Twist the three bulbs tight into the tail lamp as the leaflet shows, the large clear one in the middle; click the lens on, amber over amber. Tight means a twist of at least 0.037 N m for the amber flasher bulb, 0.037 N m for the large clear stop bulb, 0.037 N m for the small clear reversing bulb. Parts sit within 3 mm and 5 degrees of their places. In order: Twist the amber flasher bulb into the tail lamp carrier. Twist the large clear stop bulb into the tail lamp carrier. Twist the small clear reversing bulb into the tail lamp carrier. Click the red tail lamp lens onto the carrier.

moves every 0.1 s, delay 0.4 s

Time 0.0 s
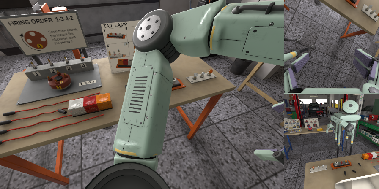C547 R573566281501595531572479566120e510531322

hold
B501498500
B503493500
B507486500
B511479500
B514473500
B516467500
B518462501
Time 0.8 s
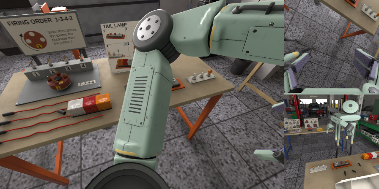C547 R574566281501595531572478566120e510531322

B520459501
B521458501
B521458500
B521458500
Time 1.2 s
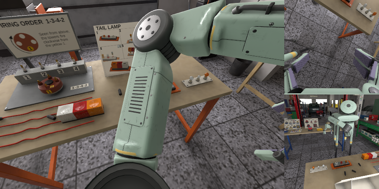C547 R574566281501595531572478566120e509531321

B520459500
B519463500
B517467500
B514473500
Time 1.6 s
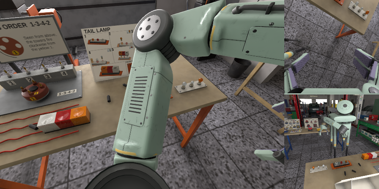C547 R574566281501595531572478566120e508531321

B510479501
B507485501
B503492500
hold
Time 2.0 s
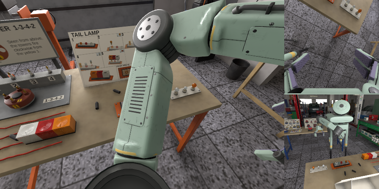C547 R573566281500595530572479566120e509531321

hold
hold
hold
R500502507499498500460
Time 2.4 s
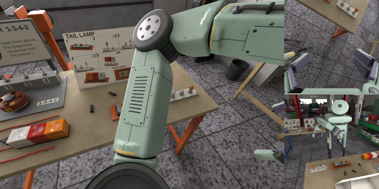C547 R573566281500595530572479566120e510531322

R499505516498496500460
R498510532497492500460
R497514544496489500460e475517512
R496516552496488499460e466508507
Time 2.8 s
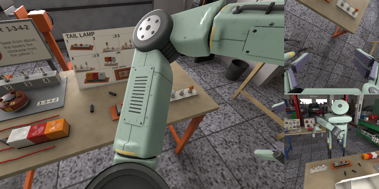C547 R573566281500595531572479566120e510531322

R496516555496487499460e466506505
R496516556496486499460e473511506
R497517556495486498460e479518508
R497517557495486498500e483520508
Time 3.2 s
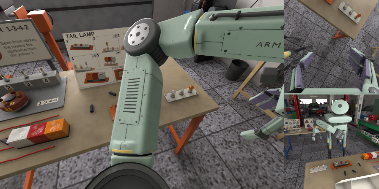C547 R573570295497597525563482575097e504536326

R497517558496486498500e486519507
R497518557496486498500e487508502
R497518556496486497500e489500499
R497517557497486497500e493502500
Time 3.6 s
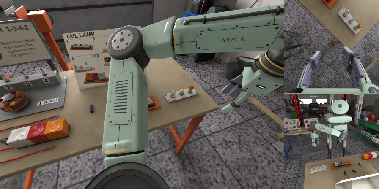C547 R572577318494598517547487587060e493541329

R497518556497486497500e499511504
R497521556497486497500e503517506
R498524554497486496500e504518506
R498527548497487496500e505519506
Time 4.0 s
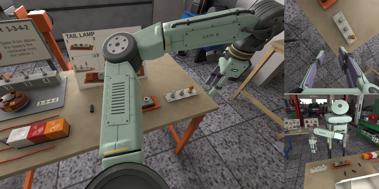C547 R571584338494599510531492595043e488545331

R499530542498488497500e507519506
R499527528499491498500e503516504
R500520514500495498500
R501510505
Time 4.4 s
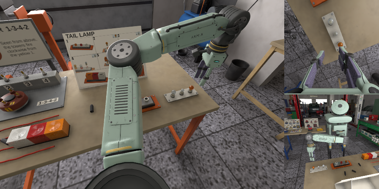C547 R570593363497600502509498600043e488551333

R501504501
R501501499500500500500
hold
hold
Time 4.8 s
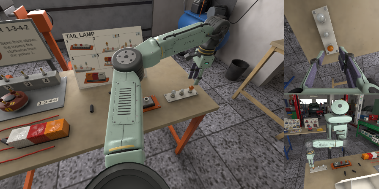C547 R570603373500600499499501600043e490557335

hold
R500503498
R499507496501499500500
R498514496
R499518497
R499521499
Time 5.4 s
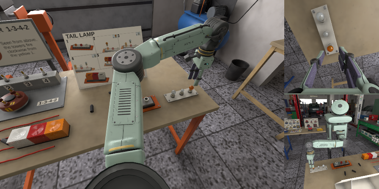C547 R570604373500600500498500600043e490558335

R500519499
R500515500e499505501
R500511500
hold
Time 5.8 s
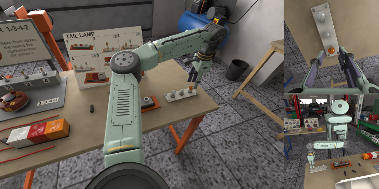C547 R570608372500600501497499600043e488561335

hold
R500500500
R500500500500500500478
hold
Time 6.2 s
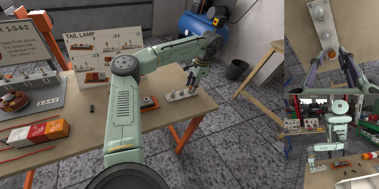C547 R570615372500600500497500600043e487563336

hold
hold
hold
hold
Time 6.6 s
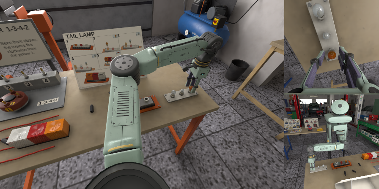C547 R570616372500600500497500600040e487564336

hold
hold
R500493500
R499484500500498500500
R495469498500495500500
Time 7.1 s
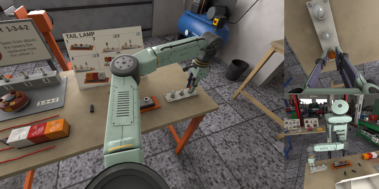C547 R570616372500600500497500600023e487564336

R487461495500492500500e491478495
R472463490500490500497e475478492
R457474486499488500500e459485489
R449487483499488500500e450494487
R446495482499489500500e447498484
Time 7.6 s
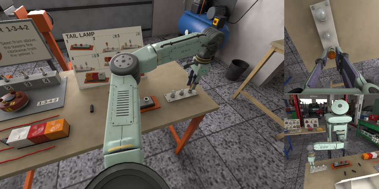C547 R569610371500600500494500600023e487561335

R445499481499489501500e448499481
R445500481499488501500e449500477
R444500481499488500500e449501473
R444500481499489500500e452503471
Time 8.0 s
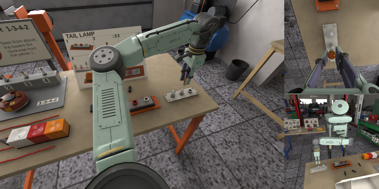C547 R554598367500600501479499598023e472554331

R445500482499489500500e454503468
R445500482499488500500e457502465
R444500481499488500500e458494458
R443500481499489501500e461488453
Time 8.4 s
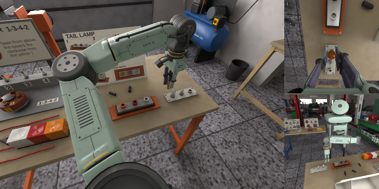C547 R534598360500600501465499594023e450554323

R444500481499489501500e465491452
R446500482499489500500e469500454
R448504482499489500500e472506456
R454509484499490500500
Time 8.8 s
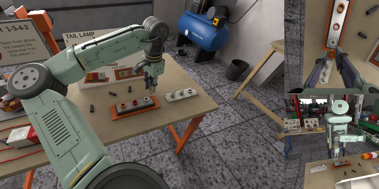C547 R512597353501600501450499587023e432554308

R469513489499493500500
R483514495499495501500
R494510499
hold
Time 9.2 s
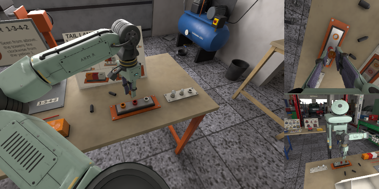C547 R486598345500600501436500577023e418553289

R500501500500500500500
hold
hold
R501504500
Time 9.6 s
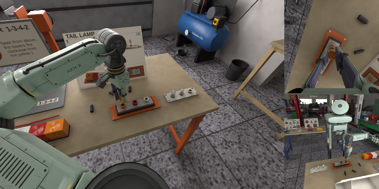C547 R478603343500600500430500572023e413557282

R501508500
R501511500
R500511500
R500511500
R500510500
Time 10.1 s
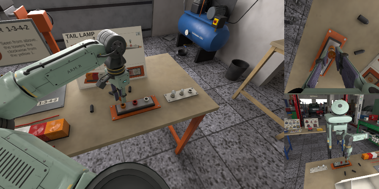C547 R478603343500600500430500572023e413558282

R500508500e499502499
R500506500500502500500e499502499
R500504500500514500500e499504500
R500504500500528500500e499510502
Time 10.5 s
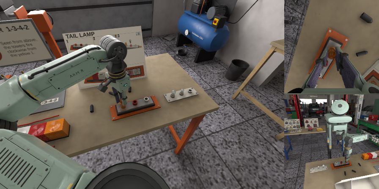C547 R478608343500600500430500572023e412560282

R500504500500543500500e499513503
R500504500500553500500e499511502
R500503500500558500500e500499499
R500503499500559500500e500500499
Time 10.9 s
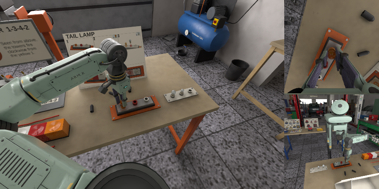C547 R478610343500600500432500573023e412561282

R501503499500558500500
R501503499500558500500e500498499
R501503499500553500500e501494499
R500503499500544501500
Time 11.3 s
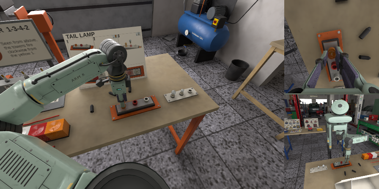C547 R478610343500600501498499600023e412564283

R500503499499535500500
R501502499499527500500e500505502
R501500499499516500500
R500498499
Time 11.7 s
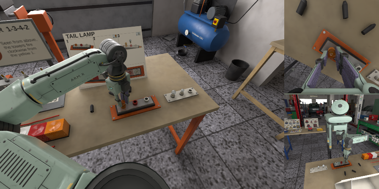C547 R478610343500600501568499573023e412563282

R500497499500502500500
hold
hold
R500498500500500500519
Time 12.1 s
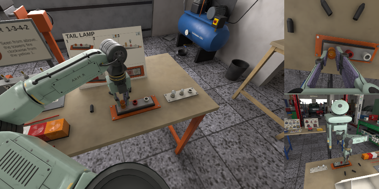C547 R478610343500600500590500544023e412565283

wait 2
R500496499
R500491499e501486497
R502483500500498500500e503473496
R509475503500492500500e508469503
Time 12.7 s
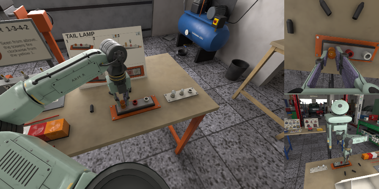C547 R478610343500600500591500542023e412565283

R519470507500486500500e513471513
R533476512500483500500e520475526
R544486515500481500500
R550496517500481500500e528490541
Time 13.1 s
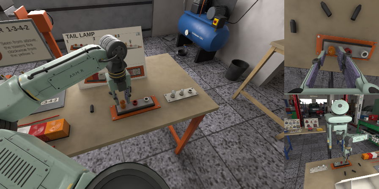C547 R478606343500600500590500544040e413560282

R550500517500481500500e530492540
R551502517500481500500e534490538
R551502517500481499500e536489535
R551502518501481499500
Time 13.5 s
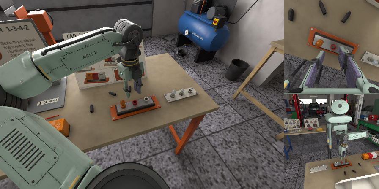C547 R493597347500600500577500564042e420549291

R551502518501481499500
R550504517501481500500
R549506516501482500500e540509531
R546512515501482500500e537518530
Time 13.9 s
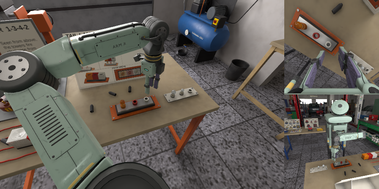C547 R514597354500600499557500582042e434545307

R538518514500484499500e531518524
R525520509500488499500
R511517504501493499500
R502510501
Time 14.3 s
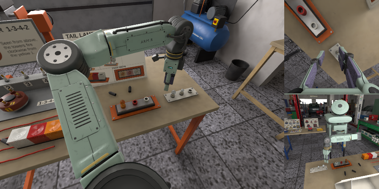C547 R534599360500600500533500594042e452545320

R500504501501499500500
hold
R500500500500500500500
hold
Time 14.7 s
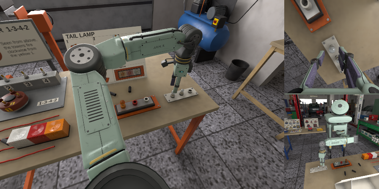C547 R543607363500600500519500598042e461551327

hold
hold
R500506500
R499512500
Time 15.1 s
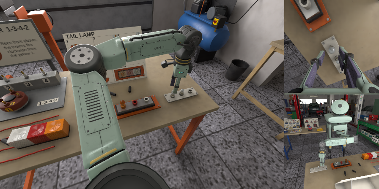C547 R543607363500600500518500598042e461551327

R499516500
R500517500
R500514500e500504501
R500511500e499502500
hold
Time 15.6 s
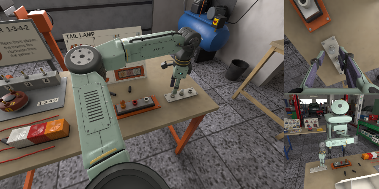C547 R543608363500600500518500598042e461552327

R500502500
hold
R500500500500501500479
hold
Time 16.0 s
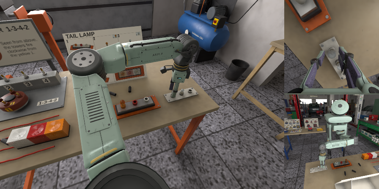C547 R543615363500600500518500598042e460554327

hold
hold
hold
hold
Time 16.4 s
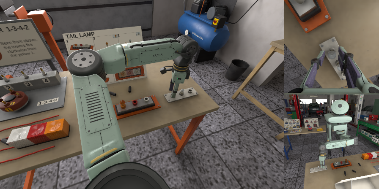C547 R543615363500600500519500598038e460555327

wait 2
R500492500500498500500
R499483500500495500500
R495470498500489500500
R488462496500483500500e492476488
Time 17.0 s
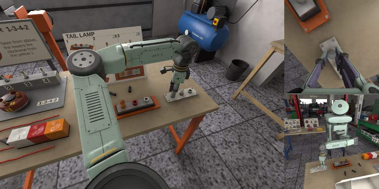C547 R543615363500600500519500598023e460555327

R475466492500480500500e481477482
R464475488499479500500e471482477
R457488486499480500500e465492475
R454495484499479500500e460507476
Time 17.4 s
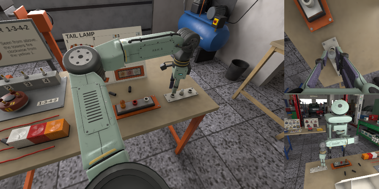C547 R542607363500600500509500600023e460552326

R453499484499479500500e461512476
R453500484499479500500e463506471
R452499484500479501500e465499466
R453500484500480501500e468498464
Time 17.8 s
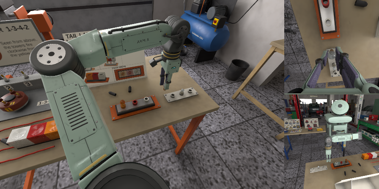C547 R529598359500600500483500599023e449544318

R454503485499480500500e470500464
R458509486499481500500e474501465
R471512490499485500500e482504476
R484514494499491501500
